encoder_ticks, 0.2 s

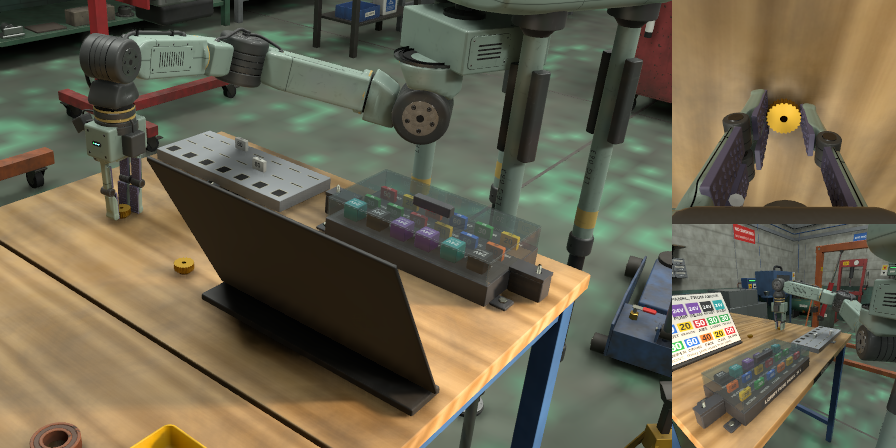R joints 41 100 -79 78 97 -102 -81, 812 -12 883, 0 0 -100, 86 50 0, 28. Torso joints 560. Base. Camera 1104 1175 1487, -45 -76 -47, -87 49 5
2511,3184,1147,2936,3155,883,1124,28,560,0,0,2048

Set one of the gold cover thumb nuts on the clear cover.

2508,3194,1157,2929,3161,870,1123,0,560,0,0,2048
